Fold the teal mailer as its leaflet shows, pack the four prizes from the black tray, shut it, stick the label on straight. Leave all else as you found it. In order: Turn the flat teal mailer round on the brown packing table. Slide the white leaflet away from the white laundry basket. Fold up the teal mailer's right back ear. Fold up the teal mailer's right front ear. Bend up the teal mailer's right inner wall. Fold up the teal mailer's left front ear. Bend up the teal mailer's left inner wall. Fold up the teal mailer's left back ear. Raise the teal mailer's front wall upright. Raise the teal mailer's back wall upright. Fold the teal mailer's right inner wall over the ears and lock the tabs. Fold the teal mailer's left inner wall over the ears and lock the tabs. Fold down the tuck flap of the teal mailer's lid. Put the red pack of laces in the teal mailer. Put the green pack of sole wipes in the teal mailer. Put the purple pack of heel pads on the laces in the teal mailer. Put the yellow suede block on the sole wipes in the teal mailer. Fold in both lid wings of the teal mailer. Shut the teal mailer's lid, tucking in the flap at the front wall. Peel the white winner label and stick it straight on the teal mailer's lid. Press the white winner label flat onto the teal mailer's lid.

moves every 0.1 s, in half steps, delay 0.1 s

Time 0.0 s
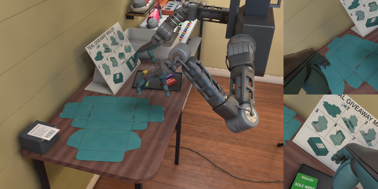C532 R501692636499600500405499532096t515488623i521606624m504606625r487607622e570642708 L510669523500600500595500469096t515512623i521394624m504394625r487393622e594681490

hold
R500498500 L500498500
R500490500e500490500 L500490500e500490500
R500480500e500480500 L500480500e500480500
R500472500e500470500 L500472500e502470501
R500464500e500464500 L500464500e502464501
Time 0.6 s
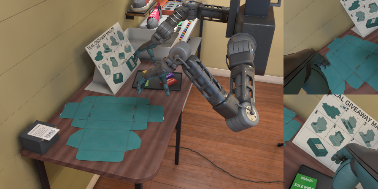C532 R501690636499600500405499532096t515488623i521606624m504606625r487607622e570639708 L510667523500600500595500469096t515512623i521394624m504394625r487393622e594679490

R500456500e500456500 L500456500e498456499
R500448500e500454500 L500448500e494452498
R500450500e500456500 L500450500e496454499
R500454500e500456500 L500454500e498456499
